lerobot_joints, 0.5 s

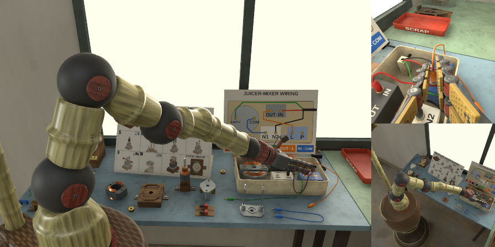R joints 12 22 97 6 -108 22 -62, 839 -269 108, 73 -51 -46, -56 -82 3, 10. Torso joints 257. Base. Camera -227 -553 792, 70 57 -44, 63 -78 -2
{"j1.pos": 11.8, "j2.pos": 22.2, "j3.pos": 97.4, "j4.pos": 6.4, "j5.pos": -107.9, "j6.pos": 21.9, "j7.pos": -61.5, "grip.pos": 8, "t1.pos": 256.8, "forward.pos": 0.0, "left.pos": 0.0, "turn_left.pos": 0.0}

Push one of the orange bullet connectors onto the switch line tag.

{"j1.pos": 11.9, "j2.pos": 22.6, "j3.pos": 97.2, "j4.pos": 7.6, "j5.pos": -109.0, "j6.pos": 21.7, "j7.pos": -60.1, "grip.pos": 0, "t1.pos": 256.6, "forward.pos": 0.0, "left.pos": 0.0, "turn_left.pos": 0.0}
